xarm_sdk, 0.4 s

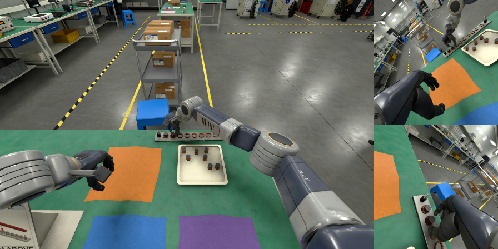R 669 68 46, 0 0 -100, 75 67 0, 15, tips 15 26 124, 15 68 126, 7 44 74, -10 41 66, -21 40 59. L 357 242 173, 0 0 -100, -100 0 0, 42, tips 15 -18 125, 23 -75 125, 6 -75 125, -10 -40 66, -21 -39 60. Base. Head 0 43. Camera 117 2 611, 73 0 -68, 0 -100 0
right.set_servo_cartesian([669.2, 67.6, 46.1, 180.0, 0.4, 131.7])
right.set_gripper_position(134)
right.move_thumb(14.5, 25.7, 124.3)
right.move_index(15.3, 68.0, 125.7)
right.move_middle(6.6, 43.6, 73.6)
right.move_ring(-9.8, 40.5, 65.8)
right.move_little(-21.1, 39.6, 58.9)
left.set_servo_cartesian([357.1, 241.7, 172.5, -179.9, -0.1, -89.7])
left.set_gripper_position(369)
left.move_thumb(15.4, -18.3, 124.6)
left.move_index(23.5, -75.0, 125.4)
left.move_middle(6.3, -75.1, 125.3)
left.move_ring(-9.8, -40.0, 65.9)
left.move_little(-21.4, -38.8, 59.8)
base.move(0.0, 0.0, 0.0)
head.move(0.0, 42.9)

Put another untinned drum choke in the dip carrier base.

right.set_servo_cartesian([623.3, 40.8, 57.1, 180.0, -0.1, 135.2])
right.set_gripper_position(137)
right.move_thumb(14.7, 25.6, 124.4)
right.move_index(14.4, 68.4, 125.5)
right.move_middle(6.5, 43.9, 73.3)
right.move_ring(-9.9, 40.0, 65.8)
right.move_little(-21.2, 38.6, 59.8)
left.set_servo_cartesian([357.1, 241.6, 172.5, -179.8, 0.0, -89.7])
left.set_gripper_position(368)
left.move_thumb(15.3, -18.4, 124.6)
left.move_index(23.5, -74.9, 125.4)
left.move_middle(6.3, -74.7, 125.3)
left.move_ring(-9.9, -39.9, 65.8)
left.move_little(-21.2, -38.8, 59.8)
head.move(0.1, 43.0)
